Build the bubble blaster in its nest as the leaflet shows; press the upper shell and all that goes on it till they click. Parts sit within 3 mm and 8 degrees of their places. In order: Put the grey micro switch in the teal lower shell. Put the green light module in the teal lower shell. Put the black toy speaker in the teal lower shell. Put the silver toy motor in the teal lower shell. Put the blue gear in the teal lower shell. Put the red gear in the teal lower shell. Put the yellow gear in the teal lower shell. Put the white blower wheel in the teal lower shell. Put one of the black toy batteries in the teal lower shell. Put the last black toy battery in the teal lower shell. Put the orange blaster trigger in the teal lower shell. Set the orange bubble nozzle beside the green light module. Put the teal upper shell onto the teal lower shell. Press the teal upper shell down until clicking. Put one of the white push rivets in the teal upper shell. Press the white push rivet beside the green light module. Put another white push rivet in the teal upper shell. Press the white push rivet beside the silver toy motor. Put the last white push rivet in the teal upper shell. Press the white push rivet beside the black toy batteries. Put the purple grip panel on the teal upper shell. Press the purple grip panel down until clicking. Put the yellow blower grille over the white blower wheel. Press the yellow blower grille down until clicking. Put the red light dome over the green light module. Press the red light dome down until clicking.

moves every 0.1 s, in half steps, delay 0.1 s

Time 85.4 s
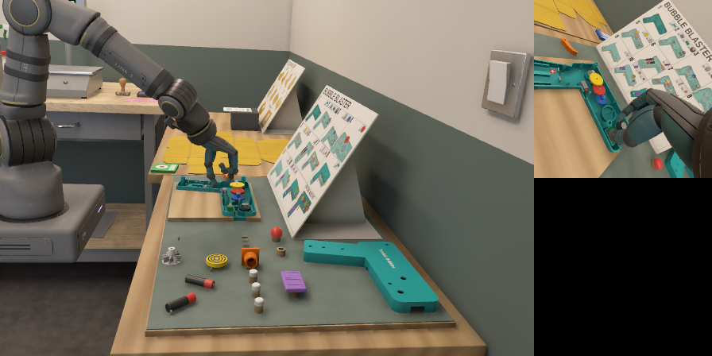C518 R479588515500600500587500549011t513523604i513555605m505537563e391502500

R457496329500510500500t500498501m500500501
R455496330500508500500m500500501
R455496330500508500500
R455496330498508500500
R455496332498510500500
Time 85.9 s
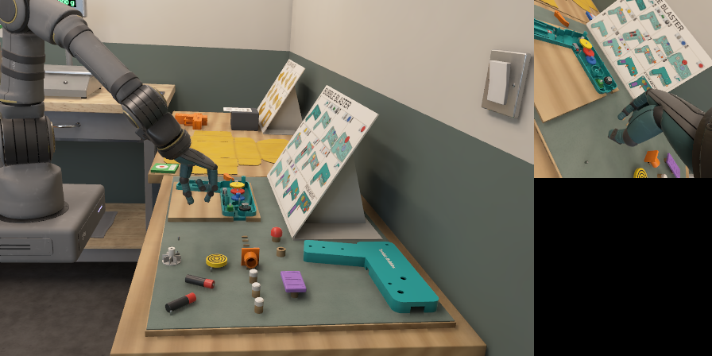C518 R471587483500600501590499543012t513522605i513556605m505537563e388501499

R457500340499510502500
R465512369
R474524404
R486524444500504500500
hold
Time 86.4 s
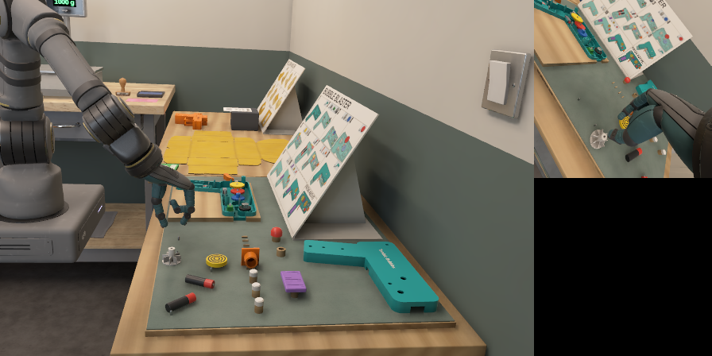C518 R464589457500600500592500539012t513522605i513556605m505537563e389503488

hold
hold
R500502500
hold
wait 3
R503518503e499506486
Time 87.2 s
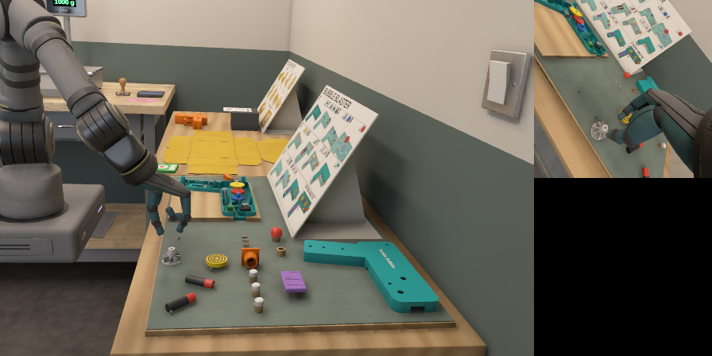C518 R464591455500600500593500538012t513522605i513556605m505537563e389504486

R503538505
R503550505
R503550503
R500542502
R500532502t500505499i500499500
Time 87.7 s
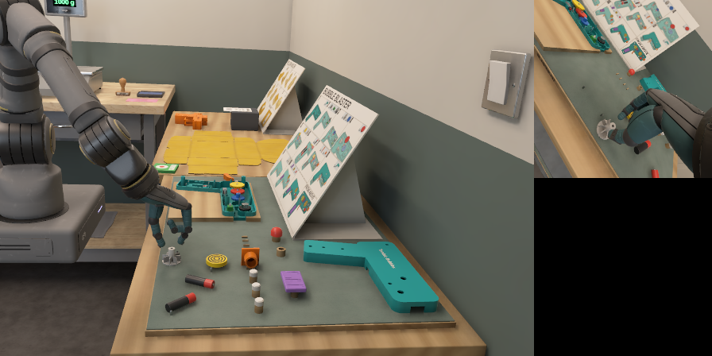C518 R464597455500600500593500538012t513522605i513556605m505537563e390506482

R502520500t500507499i500496500
Rt500506500
Ri500496500
Rt500503500i500496500
R500500500t500504500i500496500
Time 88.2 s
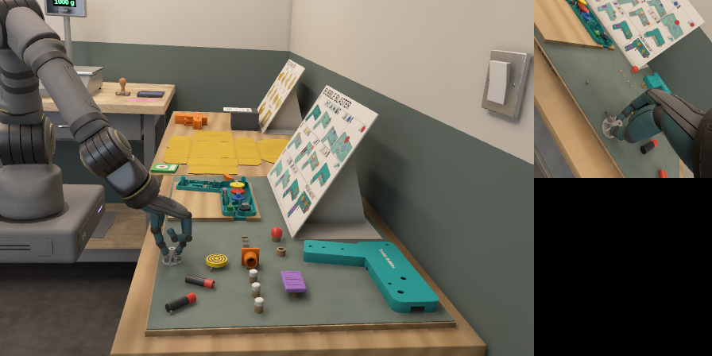C518 R464601455500600500593500538004t513528605i513552605m505537563e391507479

Rt500505500i500496500
Rt500502499i500498499
Rt500505498i501494498m500500498
Rt500506498m500500497
Rt501507498i501493498
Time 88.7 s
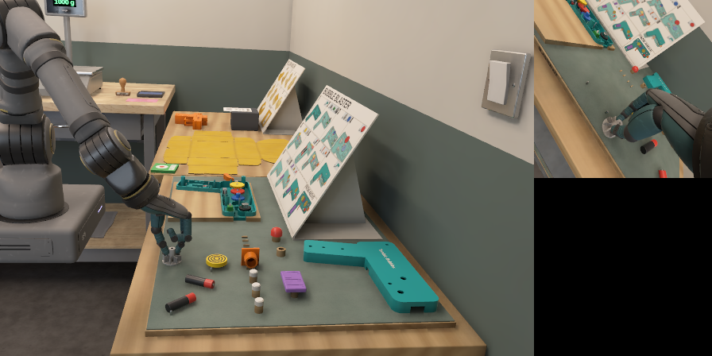C518 R464601455500600500593500538001t513530604i513550605m505537562e391507479

R502496500m500500497
R502480500
R502458501m500500497
R504436509
R508426525500502500500
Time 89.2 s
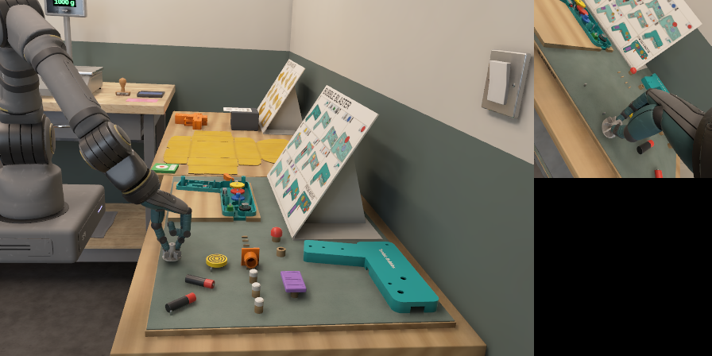C518 R464598455500600500593500538001t513530604i513549605m505537558e390506481

R523436558500506500500m500500497
R536456594500510500500
R548476624500512500500
R552490640500514500500
R556496647502516500500
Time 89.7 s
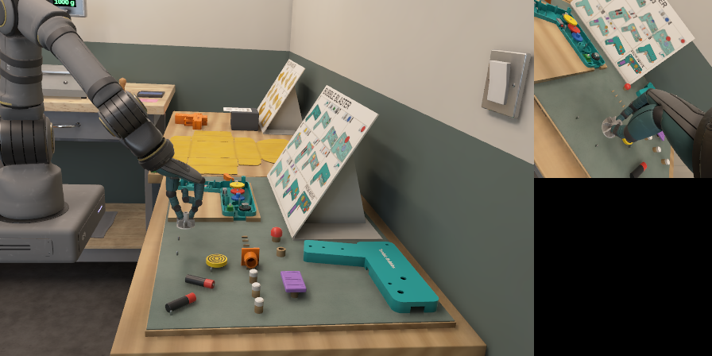C518 R469588470500600500594500533001t513530604i513549605m505537555e388502493

R556500649501516498500
R556500649501516498500
R556502649501516498500
R556500649501516498500
R559500650501516498500
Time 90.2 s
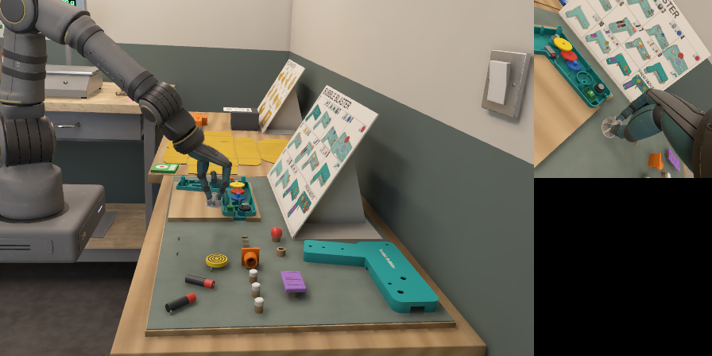C518 R479588498500600500597500523001t513530604i513549605m505537554e388501501

R558500646501516498500
R554506639501514498500
R541522605501512498500
R528536569
R513536534501504498500
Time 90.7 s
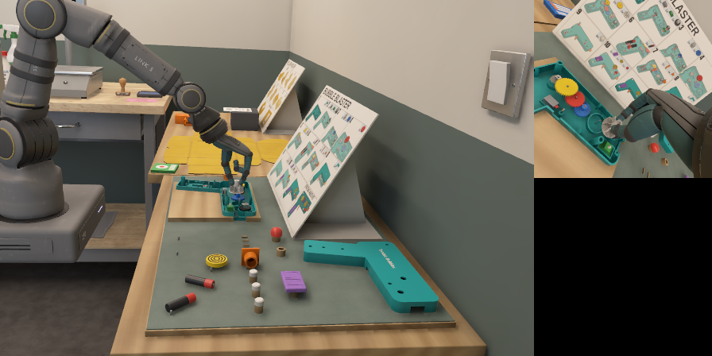C518 R489589523501600500599499514001t513530604i513549605m505537554e396503501

hold
hold
hold
hold
hold
hold
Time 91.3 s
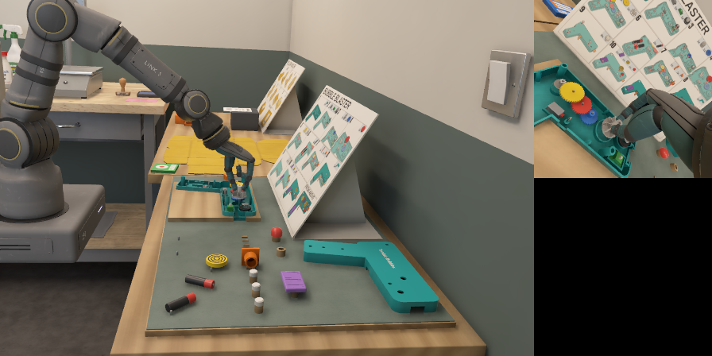C518 R490593526502600501599498513001t513530604i513549605m505537554e400504502

hold
hold
hold
hold
R501498498
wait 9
R501506498
R501510498498500500500
R501510498
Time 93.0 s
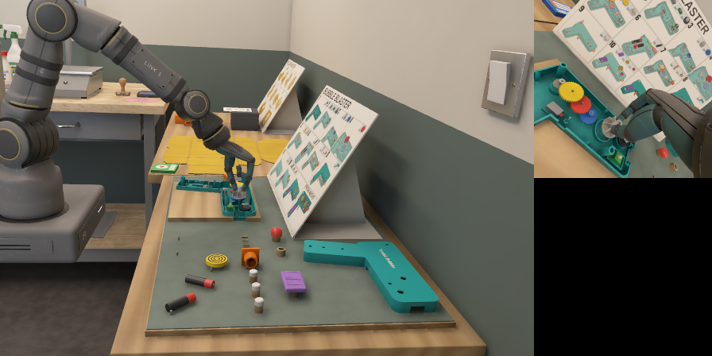C518 R490593526502600501599498513001t513530604i513549605m505537554e400504502

R502506500
hold
hold
hold
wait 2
R500506498
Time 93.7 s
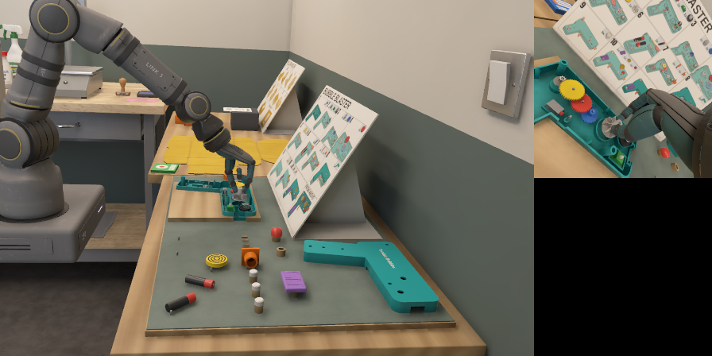C518 R490595526502600500599499513001t513530604i513549605m505537554e401505503

R500512498
R500518498
R502520500
R502522500
R502520500t501505499i501496499
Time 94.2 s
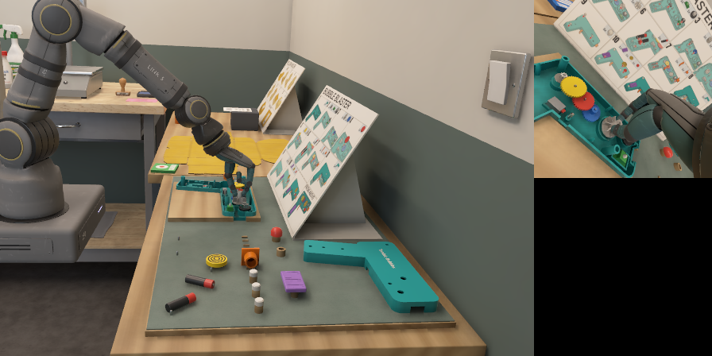C518 R490597525502600500599498513001t513530604i513549605m505537554e402505503

R500516500t500502500i500498500
Rt500499500i500501500
Rt500499500i500501500
Rt500498500i500502500
R502500500t500498500i500502500
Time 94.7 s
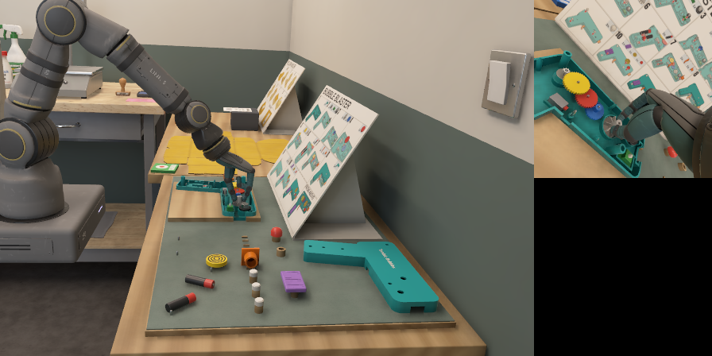C518 R490600526502600500599499513003t513528605i513551606m505537554e403506504

R501496498t500497500i500503500
R501472496i500502500m500499502
R498450484500502500500m500498503
R495444446496508501500t500493500i499506500m500500506
R488454404492514500500t500488500i499511500
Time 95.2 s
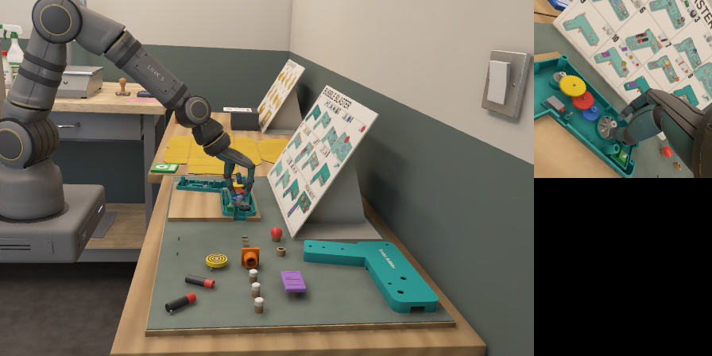C518 R490595524502600500599498513007t513525605i513554606m505535557e402505503

R483472368490520501500t500484500i500515500
R480484348488522501500t500483500i500517500m500500502
R480492340488524501500m500500502
R480496338486524501500
R479496336486524501500
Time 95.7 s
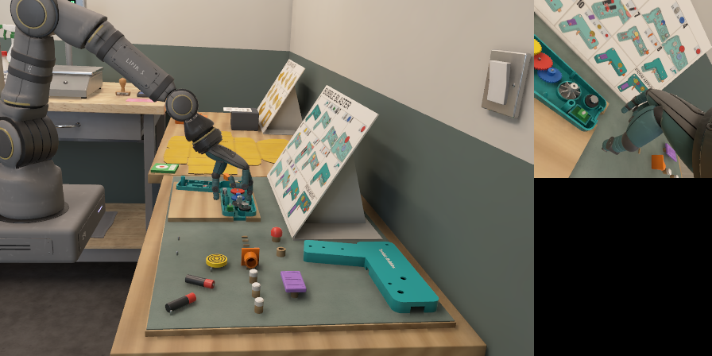C518 R487591499501600493600499500038t513505605i513575606m505536562e394503500

R479496336486524501500
R479496336486524503500
R479496336486524503500
R479496336486524503500
R479496336486524503500
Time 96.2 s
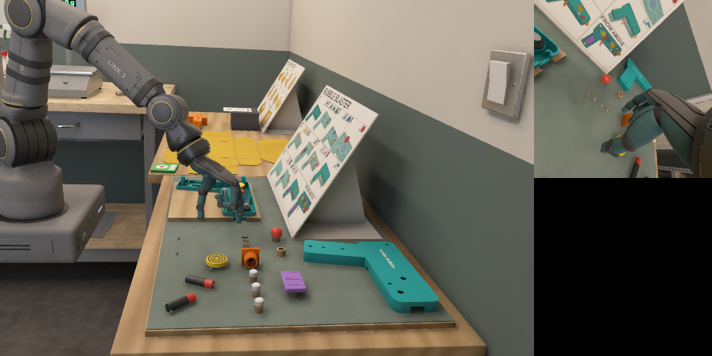C518 R483590468498599484599500484041t513503605i513576606m505536562e394503496

R480496338486524503500e517512454
R480498346486524503500e519514452
R483510374488520503500e520516458
R488522410490514502500
R494524450
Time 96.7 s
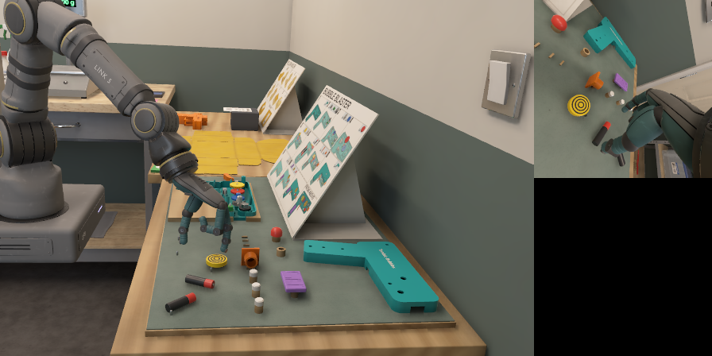C518 R480590439493597477595500470041t513503605i513576606m505536562e397505488

hold
hold
hold
hold
hold
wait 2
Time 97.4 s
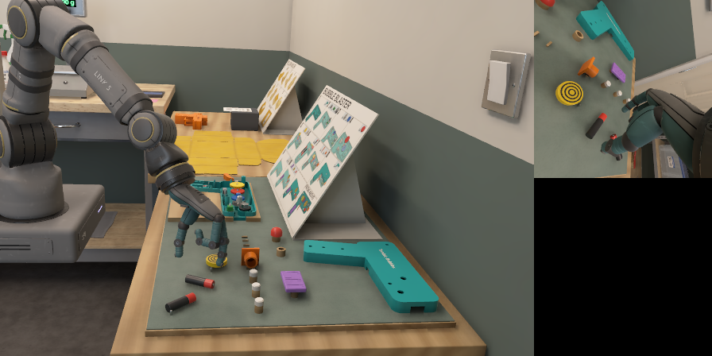C518 R479593435492597475595500468041t513503605i513576606m505536562e399507486

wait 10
R501518504
R501538506500502500500
R503552505
R503550503
R502542501
R500530502i500499500
